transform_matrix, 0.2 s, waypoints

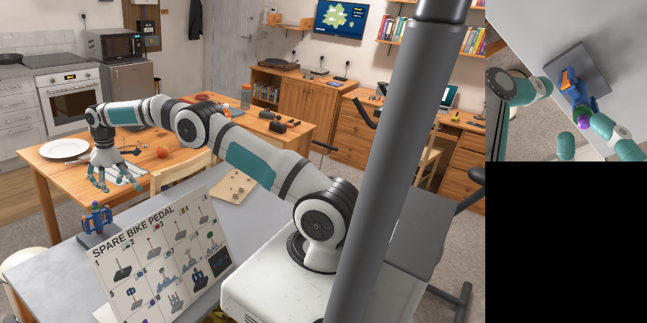R 805 59 1079, 2 0 -100, -3 100 0, 48, tips 0 -32 147, 113 -37 129, 19 25 147, -19 26 147, -106 -34 136. Base. Camera -119 563 1721, 52 -71 -47, -78 -62 7
matrix: -0.999 -0.026 0.019 0.805 -0.026 1.000 -0.002 0.059 -0.019 -0.003 -1.000 1.079; gripper: 0.048; thumb: 0.000 -0.032 0.147; index: 0.113 -0.037 0.129; middle: 0.019 0.025 0.147; ring: -0.019 0.026 0.147; little: -0.106 -0.034 0.136
base: 0.000 0.000 0.000

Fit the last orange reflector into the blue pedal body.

matrix: -0.999 -0.025 0.027 0.797 -0.025 1.000 -0.003 0.049 -0.027 -0.004 -1.000 1.116; gripper: 0.050; thumb: 0.000 -0.033 0.147; middle: 0.020 0.026 0.147; ring: -0.020 0.027 0.147; little: -0.110 -0.036 0.132
base: 0.000 0.001 0.000
